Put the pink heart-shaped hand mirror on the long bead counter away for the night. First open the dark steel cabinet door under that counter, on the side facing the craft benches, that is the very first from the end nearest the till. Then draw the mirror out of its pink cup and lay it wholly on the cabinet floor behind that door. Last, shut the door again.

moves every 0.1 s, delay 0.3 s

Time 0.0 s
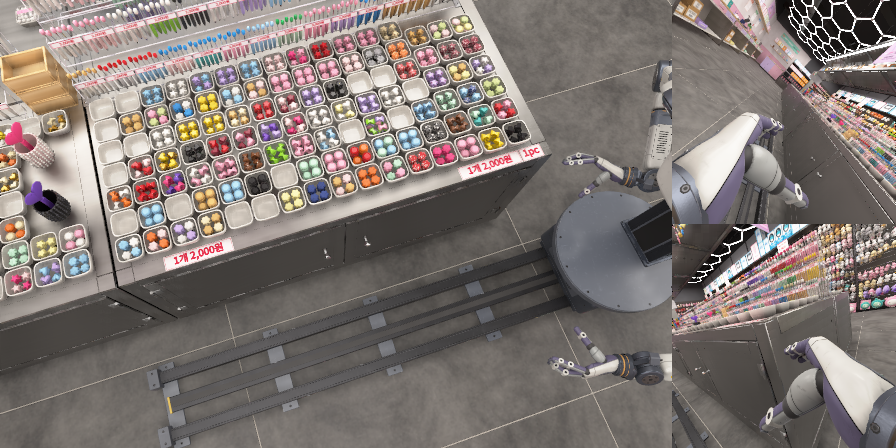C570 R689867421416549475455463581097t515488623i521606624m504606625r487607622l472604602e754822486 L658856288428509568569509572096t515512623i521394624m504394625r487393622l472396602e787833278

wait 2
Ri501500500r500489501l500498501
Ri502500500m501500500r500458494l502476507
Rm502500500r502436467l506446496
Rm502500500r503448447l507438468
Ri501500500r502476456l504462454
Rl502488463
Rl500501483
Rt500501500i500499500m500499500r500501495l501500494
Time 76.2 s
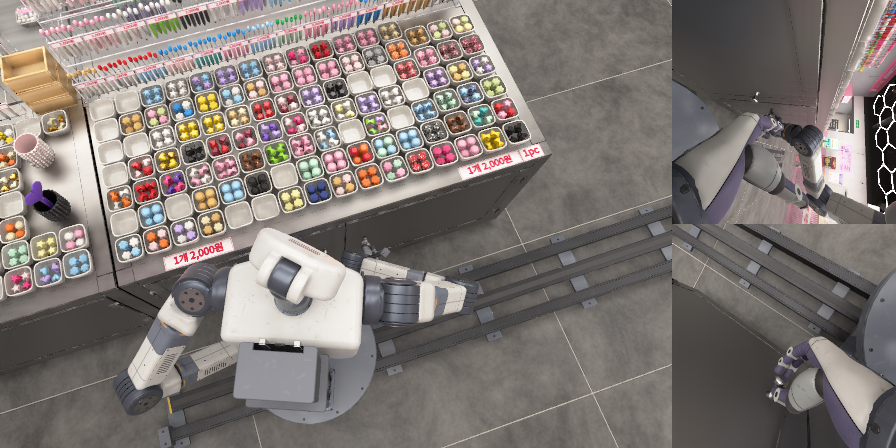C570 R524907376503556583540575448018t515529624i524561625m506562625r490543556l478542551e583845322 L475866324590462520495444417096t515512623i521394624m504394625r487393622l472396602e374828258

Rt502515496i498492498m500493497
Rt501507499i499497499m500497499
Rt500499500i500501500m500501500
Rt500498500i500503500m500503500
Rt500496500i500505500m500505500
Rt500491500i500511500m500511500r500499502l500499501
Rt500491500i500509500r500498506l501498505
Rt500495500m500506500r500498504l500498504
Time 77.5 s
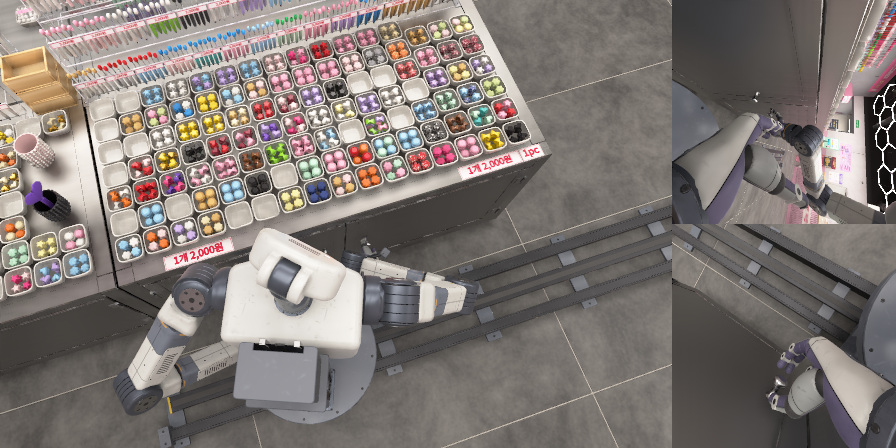C570 R524907376503556583541575448040t515519624i524573625m506574625r490540562l478540557e583845322 L475866324590462520495444417096t515512623i521394624m504394625r487393622l472396602e374828258

R503493476l500500501
R506498470r500501501
R508506465r500501501
R510512466
R510515468
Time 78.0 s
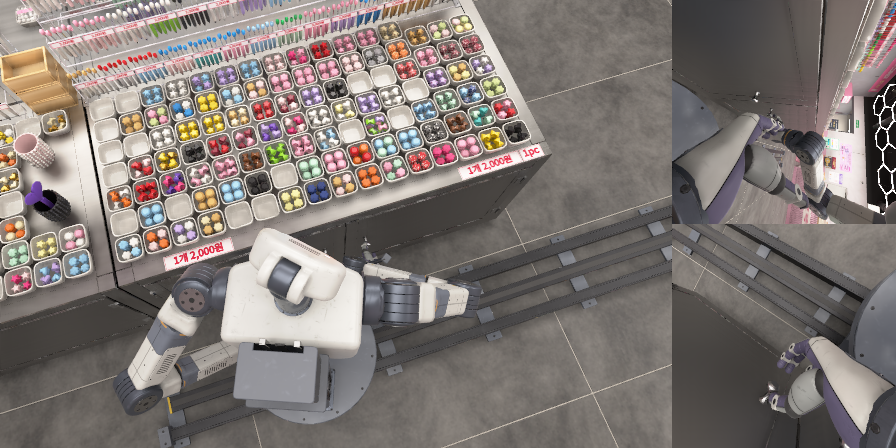C570 R525904369503556583541575448040t515519624i524573625m506574625r490539565l478539559e584845319 L475866324590462520495444417096t515512623i521394624m504394625r487393622l472396602e374828258

R509514473
R507512478
R506509484
R503505490
R502502496
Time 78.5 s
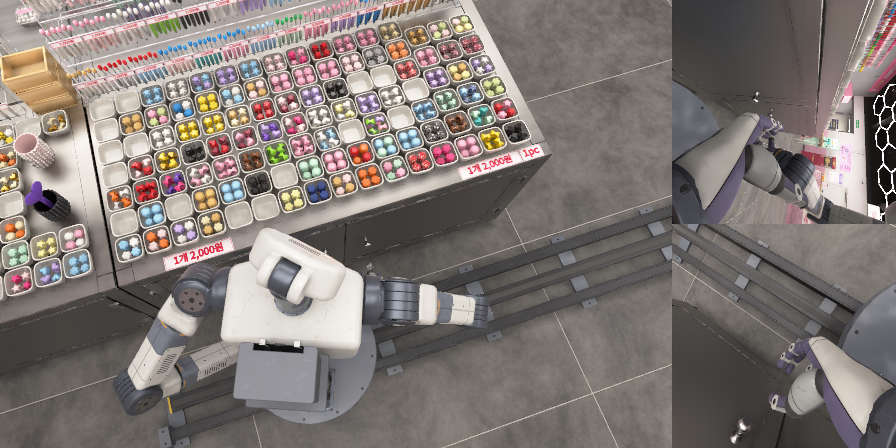C570 R529910354503556583541575448040t515519624i524573625m506574625r490540566l478539560e589842310 L475866324590462520495444417096t515512623i521394624m504394625r487393622l472396602e374828258

hold
hold
hold
hold
hold
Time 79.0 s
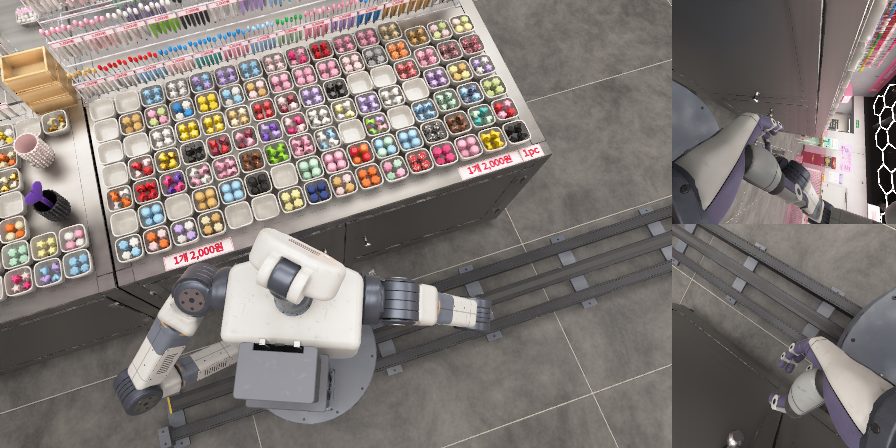C570 R531912350503556583541575448040t515519624i524573625m506574625r490540566l478539560e590842308 L475866324590462520495444417096t515512623i521394624m504394625r487393622l472396602e374828258

hold
hold
hold
hold
hold
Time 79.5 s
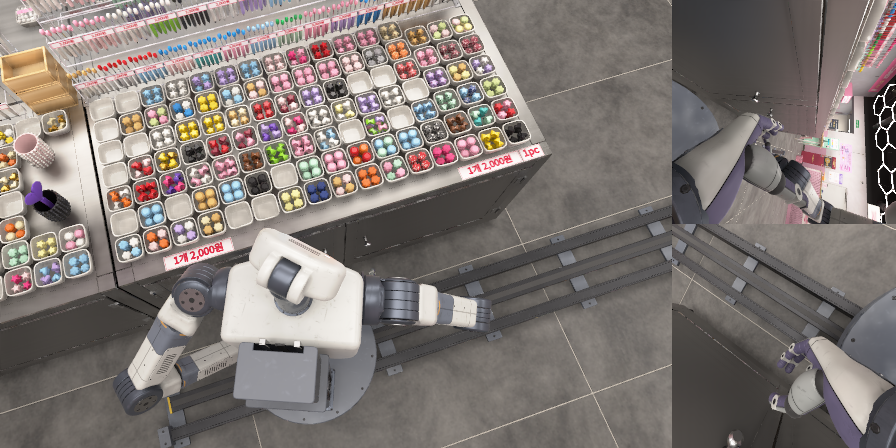C570 R531912350503556583541575448040t515519624i524573625m506574625r490540566l478539560e590842308 L475866324590462520495444417096t515512623i521394624m504394625r487393622l472396602e374828258

done
